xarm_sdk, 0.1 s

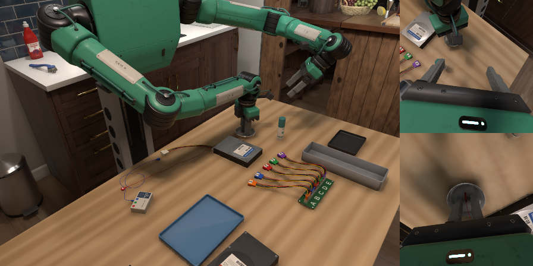R 409 248 18, -2 1 -100, 95 -32 -2, 18. L 497 395 182, -52 -38 -77, -59 81 0, 92. Base. Camera 1040 -519 644, -65 54 -54, 66 75 -4
right.set_servo_cartesian([409.1, 248.5, 17.9, -179.0, 0.0, 71.2])
right.set_gripper_position(143)
left.set_servo_cartesian([496.8, 395.4, 182.4, -179.7, -39.9, -143.8])
left.set_gripper_position(710)
base.move(0.0, 0.0, 0.0)

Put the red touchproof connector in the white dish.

right.set_servo_cartesian([409.5, 248.2, 32.5, -179.0, 0.0, 71.2])
base.move(0.1, 0.0, 0.0)
